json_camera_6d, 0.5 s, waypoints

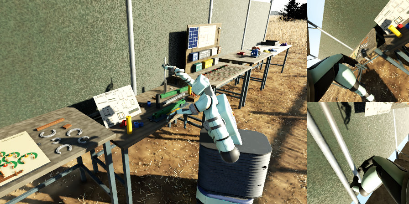R 116 -393 1925, -29 -73 61, -95 14 -29, 1, tips 15 29 90, 16 48 91, 5 38 52. L 129 121 1049, -33 89 33, 93 37 -7, 81, tips 13 10 103, 18 -89 104, 3 -90 105. Base. Camera 883, -2 -91 -41
{"right": {"position": [0.116, -0.393, 1.925], "rotation": [-0.124, 0.665, 0.737, -0.948, 0.139, -0.285], "gripper": 0.001, "thumb": [0.015, 0.029, 0.090], "index": [0.016, 0.048, 0.091], "middle": [0.005, 0.038, 0.052]}, "left": {"position": [0.129, 0.121, 1.049], "rotation": [0.183, -0.279, 0.943, 0.927, 0.368, -0.071], "gripper": 0.081, "thumb": [0.013, 0.010, 0.103], "index": [0.018, -0.089, 0.104], "middle": [0.003, -0.090, 0.105]}, "base": [0.000, 0.000, 0.000]}

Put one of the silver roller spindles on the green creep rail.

{"right": {"position": [0.114, -0.393, 1.924], "rotation": [-0.122, 0.664, 0.738, -0.948, 0.142, -0.284], "gripper": 0.001, "thumb": [0.016, 0.038, 0.086], "index": [0.017, 0.039, 0.086], "middle": [0.005, 0.038, 0.053]}, "left": {"position": [0.128, 0.122, 1.049], "rotation": [0.183, -0.279, 0.943, 0.927, 0.368, -0.071], "gripper": 0.081, "thumb": [0.013, 0.010, 0.103], "index": [0.018, -0.089, 0.104], "middle": [0.003, -0.090, 0.105]}, "base": [-0.011, 0.120, -0.200]}
